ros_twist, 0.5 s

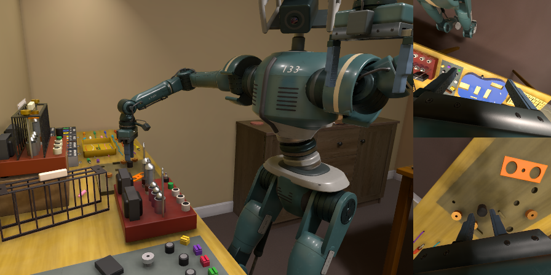R 381 -531 47, 0 0 -100, 61 79 0, 34. L 252 332 408, 0 0 -100, 0 100 0, 110. Base. Camera 767 612 437, -54 -80 -25, -83 56 2

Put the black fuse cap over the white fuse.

right_twist: {linear: {x: 0.000, y: -0.001, z: -0.018}, angular: {x: 0.00, y: 0.00, z: -0.03}}
right_gripper: {position: 0.034}
left_twist: {linear: {x: 0.000, y: 0.000, z: 0.000}, angular: {x: 0.00, y: 0.00, z: 0.00}}
left_gripper: {position: 0.110}
cmd_vel: {linear: {x: 0.000, y: 0.000}, angular: {z: 0.000}}
